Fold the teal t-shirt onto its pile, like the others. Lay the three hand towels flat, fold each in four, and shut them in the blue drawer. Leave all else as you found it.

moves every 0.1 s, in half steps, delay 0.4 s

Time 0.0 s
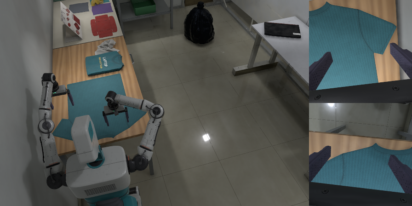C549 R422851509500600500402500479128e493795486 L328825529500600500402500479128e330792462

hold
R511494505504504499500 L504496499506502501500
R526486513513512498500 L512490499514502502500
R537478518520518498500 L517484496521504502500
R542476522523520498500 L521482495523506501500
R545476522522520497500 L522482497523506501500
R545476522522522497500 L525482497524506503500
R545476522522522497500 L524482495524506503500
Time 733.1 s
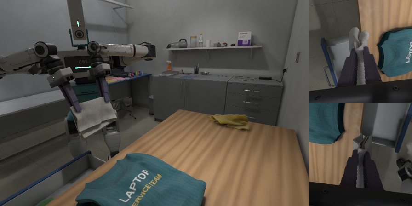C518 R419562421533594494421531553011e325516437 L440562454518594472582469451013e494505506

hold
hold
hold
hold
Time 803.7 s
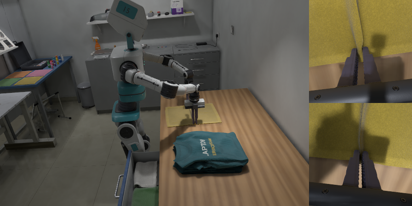C526 R549721608500600500600500499006e507629550 L549721673500600500400500500011e513645738

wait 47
R502490501501500498500 L503488500
R503476500 L503474500498500499500
R503468500504500498490 L501466498497500498500
R502466501504500498500 L500466500497500498500
R503466500502498497500 L501466498497500498500e503480512
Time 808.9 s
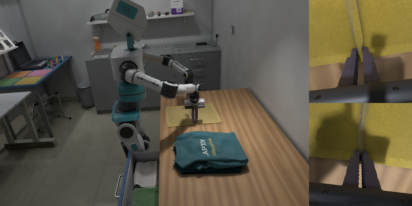C526 R549721608500600500600500499006e507630550 L550721673500600500400500500011e513645738

R503468500502498497500 L503468500496500499500
R502468501504500498500 L502468501496500499500
R502470501 L501468498497500498500
R500482500 L500482500
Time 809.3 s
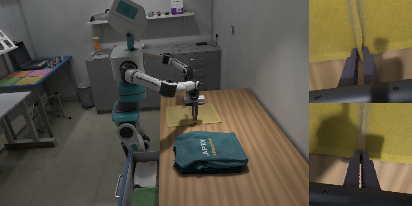C526 R550713608503600503600497500004e505626547 L550713673502600497400502500011e514641741

R500494500
hold
hold
L501500498
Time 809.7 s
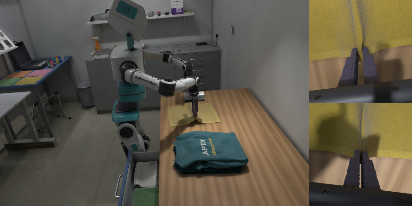C526 R550708608504600505600496500004e504624546 L550707673504600495400504500011e514639743

R500492500501500498500 L501492498498500499500
R503464500504502495500 L503462500495502496500
R503434500508504493500 L506434502493504492500
R500424500509504492500 L507426500492506491500
R500428500507506490500 L510430500492504491500e500468520
R498436499507506490500 L514436498493504492500e501468516
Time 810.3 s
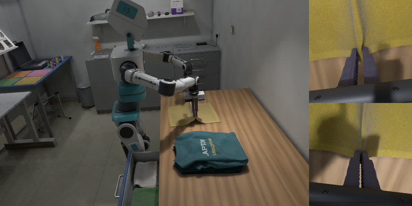C526 R550707608504600505600496500004e504624545 L550707673504600495400504500011e514639743

R498442496507506490500 L515442497492506494500
R498446493503512492500 L516448492490512493500
R493450490499518494500 L519450489489518494500
R490452487498520493500e481476485 L522452484491520496500
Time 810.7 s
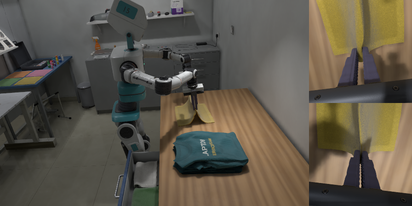C526 R550692608511599510599490496004e499619541 L552692673510599489401510503011e514633748

R486454482498522493500 L527452478491520496500
R484456478498522493500 L529454472489520494500
R481458478498522493500 L532460469488520496500
R480464480498522493500 L534464466489520494500
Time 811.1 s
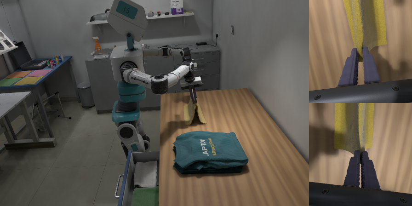C526 R549680606518598512598484487004e494615537 L556680671513597481402516511011e514628750

R482470481499520494500 L534470466489520494500
R484480485499520494500 L535478464489520494500
R483488489498522493500 L534486463490522493500
R485494493495528494500 L535494464496524489500
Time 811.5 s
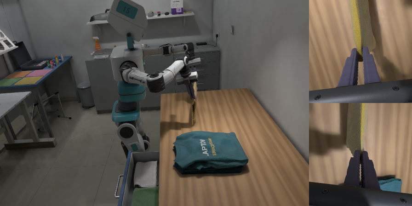C526 R546670602525597507593478472004e489611534 L562670666512595471405520524011e515625747

R485498496495532494500 L535498464500526487500
R484500498494532495500 L535500461503528487500
R486500499494532495500 L536500460502528484500
R486500499495534494500 L537502455502528484500
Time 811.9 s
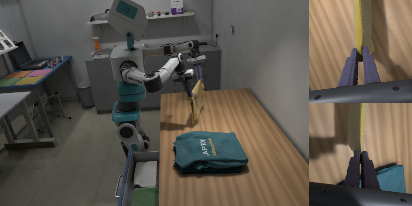C526 R542665599530595501586473458004e486610532 L569665658511592462411526538011e518624740

R484502501495534494500e527486521 L538502454502530484500
R485502503494534495500 L539502449502530484500
R487502507494532495500 L539502449502528484500
R488504509495528494500 L535502454503524487500
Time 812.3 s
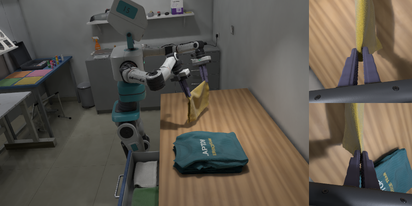C526 R538664598534593488570466438004e492608536 L578665648512591461426534558011e520622726

R490506507496526495500e528488529 L533502457503520487500
R491504506498520496500e519482522 L527502465501516488500
R495500504498510499500e510488513 L513502483
R497500500500504500500 L504500498500502497500
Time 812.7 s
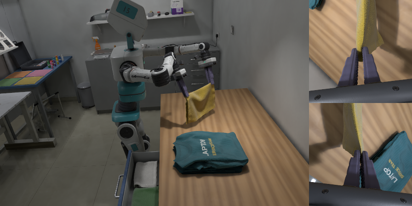C526 R536665599533591476554461425004e498606541 L585665639512591460442539572011e521619713

hold
hold
hold
hold
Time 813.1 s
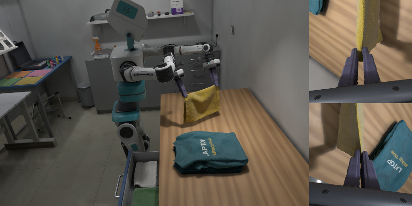C526 R534666600532590470542458420004e502603546 L590666631514590459454542578011e518615697

hold
hold
hold
hold
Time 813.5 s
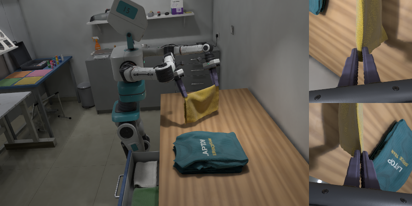C526 R534666600532590470541458419004e502603546 L591666632514590459455542578011e518615698

hold
hold
hold
hold
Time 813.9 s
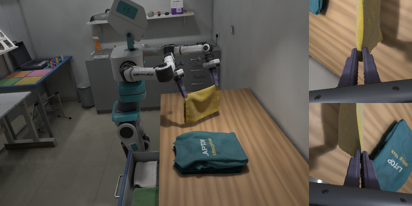C526 R534666600532590470541458419004e502603546 L591666632514590459455542578011e518615698

hold
hold
hold
hold
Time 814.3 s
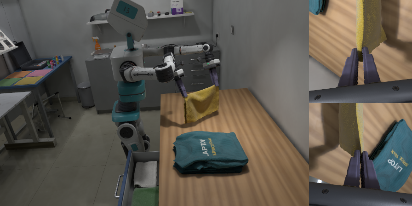C526 R534666600532590470541458419004e502603546 L591666632514590459454542578011e518615698

hold
hold
hold
hold
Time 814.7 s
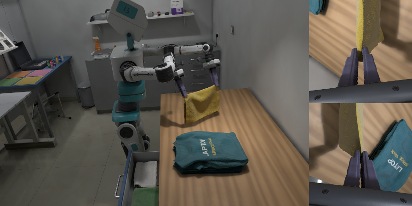C526 R534666600532590470541458419004e502603546 L591666632514590459454542578011e518615698

hold
hold
hold
hold
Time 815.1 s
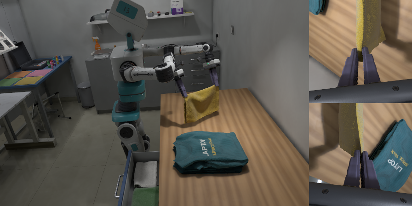C526 R534666600532590470541458419004e502603546 L591666632514590459454542578011e518615698

hold
hold
R494518511e508496509 L497518508
R488536519e515490519 L492536517501500498500
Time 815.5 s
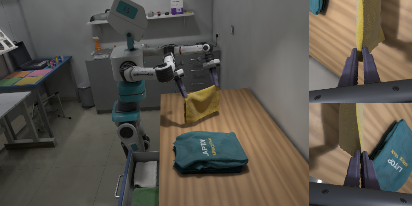C526 R534666600532590470541458419004e502603546 L591666632514590459454542578011e518615698

R486542525 L488542526502500497500
R484538531 L484538531
R478536539502500501500 L476536537503500500500e506526568
R476532545503500502500 L473534545503500502500
R472530549505500504500 L472532549505500504500
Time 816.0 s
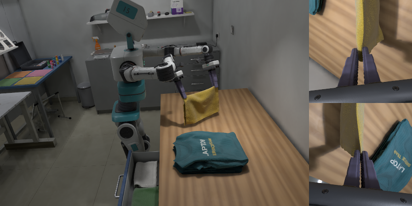C526 R532670602532590470541458419004e504602548 L590670633514590460455542579011e519619703

R471532551505500504500 L471532551
R472538549505500504500 L472536549503500502500
R472542549504500501500 L474542551505500504500
R473546548504500501500 L473546548505500504500
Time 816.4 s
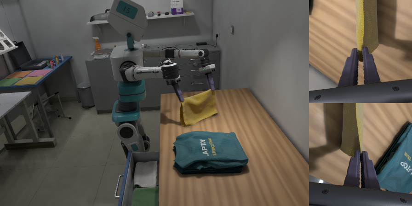C526 R528678610531590470542459419004e511605556 L585678641516591462455541579011e520625718

R475550546506500502500 L475550546505500504500
R475552546506500502500 L475552546
R475550546506500502500e518528552 L476550545503500502500
R476548545e514530551 L474548543505500504500e484518538
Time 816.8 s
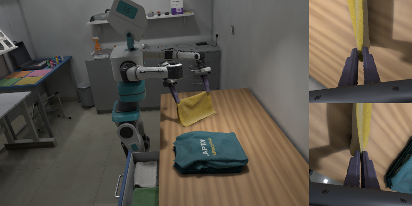C526 R522686621530592473543462418004e518610567 L579686653514593465454538580011e519631731

R476546545503500502500 L474546543e484512538
R476546545505500504500 L477544543503500502500
R477544543 L477546543
R477540540504500501500 L477540540502500501500
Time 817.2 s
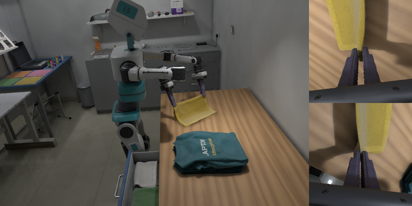C526 R516697631528593476543465417004e523618578 L574697663512594467453535581011e515637741

R478536539504498501500 L478536539503500502500
R479530537504498501500 L479530537
R482526534504500501500 L482526534503502502500
R483522532503500502500 L483522532
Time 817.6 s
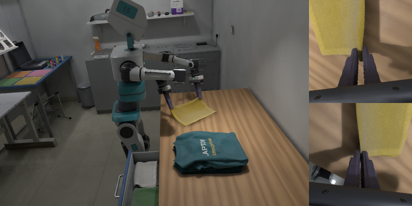C526 R511707640527594478544467416004e524626590 L568707672511595470453532582011e511641749

R484520531503500502500 L484520531503500502500
R484516528504500501500 L485516529
R486512525504500501500 L486512525503500502500
R491506516503500502500 L492508514
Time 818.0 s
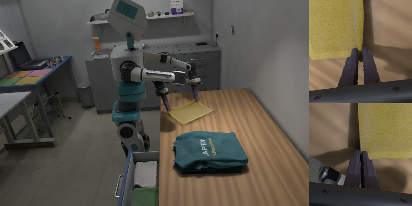C526 R506714649527594480544470416004e524632598 L564714680509595471453530583011e507644755

hold
R500500500 L500500500
hold
hold
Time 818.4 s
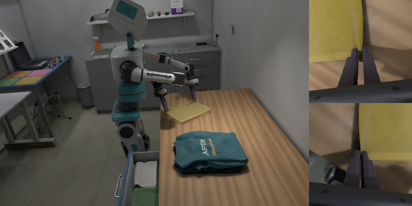C526 R503718655526595482545472415004e523636604 L560718686508596473453527584011e504645759

R498500506500500500510 L498498503500500500510
R496498509500500500522 L497498508500500500516
R494498508 L497498508
R496498505500500500536 L496498505498500499530
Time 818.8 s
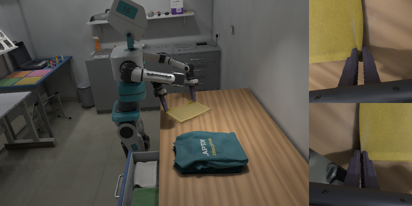C526 R503718655525595483545473415004e523636604 L560718687508596474453527584011e504645759

R500496503 L498496503
R502490501500500500512 L499492504500500500515
R508472496 L500472500
R514452491500500500505 L501450498500500500505
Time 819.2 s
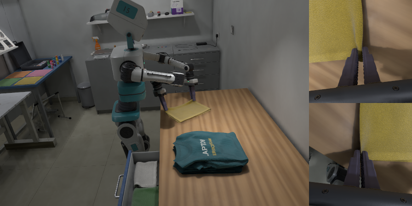C526 R502718657525595483545473415012e523637606 L559718688508596474453527584011e503645761

R519438485 L502438497e511466506
R522436481500502500500 L501438496501502498500e510468503
R521454479506512502500 L496452495504512498500e508478499
R520472477512522501500 L492470494504524495500e508484496
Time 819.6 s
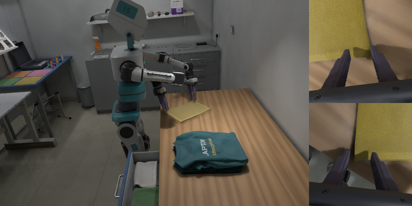C526 R503715657525595483545473415045e523635605 L559715689508596473453527584045e503643762

R521482473514528501500 L487482490506530492500
R518484471516528502500 L481484488506530492500
R518486466515528504500 L474484485506530492500
R518486463513528503500 L471486482506530492500
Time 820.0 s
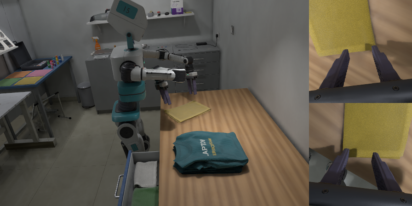C526 R507702653524596484542475413050e525627598 L559702688508596474456527586050e505637763

R518488463514528501500 L466488482505530494500
R518490461514528501500 L463488479505530494500
R518492461513528503500 L461490478506530492500
R516492462513528503500 L460492477506530492500
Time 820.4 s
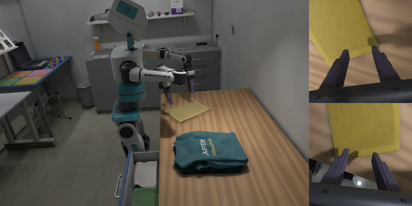C526 R512698646519598491520488403050e522626578 L554698685509597477481525595050e506635762

R517494465516528502500e463492434 L460494477505530494500
R517494468516528502500e460496437 L458496476505530494500
R516496472514526501500e461502445 L460496477506530492500
R514498475513528503500e464502452 L463498479506530492500
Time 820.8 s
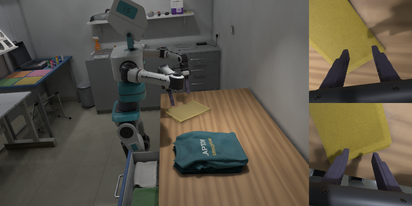C526 R516696637516599498499499400050e515626562 L546696680510597479505521598050e506634762

R513500477511528506500 L464500478505528494500
R510502480510528510500 L464502478505526494503
R509502482509528512500 L466502479506526492500
R509502482507528510503 L464502478506526492500
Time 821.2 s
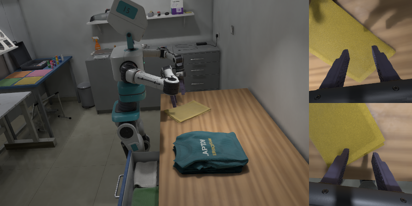C526 R519695630515599507478510403050e507626550 L537694675511598481529515595050e508633759

R509502482507528510500 L464502478503526492500
R511504483509528512504 L463504476503526492504e511494479
R509506484509528512500 L462504474506526492500
R509506484507528510505 L462504474506526492500
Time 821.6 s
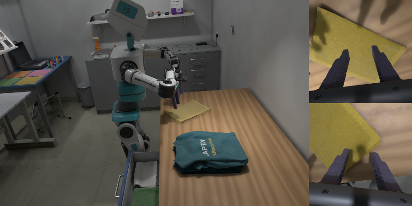C526 R521695627511599511459514410050e503626545 L530695671512598482546510588050e509633757

R508506486507528510500 L461508475503526492500
R507508488509528512500 L461508475503526492500
R506510489509528512500 L461510472504526491503
R507510490509528512503 L461510472506526492504
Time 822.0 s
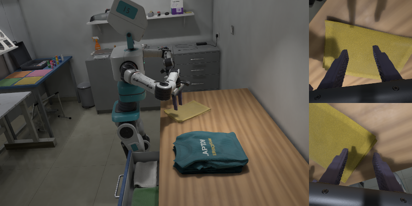C526 R523696623505599515440515422054e498627541 L522695665515597483563503578054e512632752

R506512492507526510500 L458512473505526494500
R505512494507526510500 L462512474503524492500
R502508497505516506500 L477508485502516494500
L491502496
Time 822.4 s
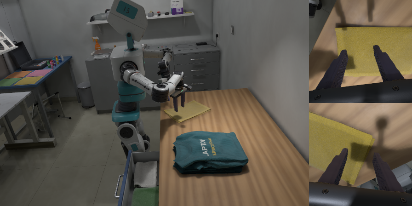C526 R525697620500598521423513438055e494628538 L514697660519597483577496563057e515633745

hold
L500500500
R500502500498500499497 L501504498
R496516505497500498497 L498518499503500502500
